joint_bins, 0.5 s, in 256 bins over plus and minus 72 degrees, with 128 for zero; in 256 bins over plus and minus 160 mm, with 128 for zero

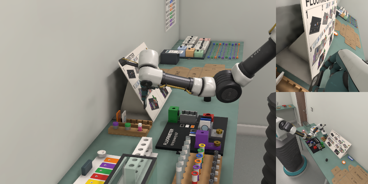R joints 29 25 77 -22 -109 97, 451 -542 127, 8 -13 -99, -43 -90 9, 22, tips 16 21 124, 15 71 125, 6 45 62, -10 42 56, -22 42 51. Torso joints 428. Base. Camera 810 887 670, -21 -92 -34, -97 23 -3

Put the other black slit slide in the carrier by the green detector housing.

129 128 125 128 130 128 18 128 128 128 128 128 128 128 128 128 128 128 128 128 128 128 128 80 189 115
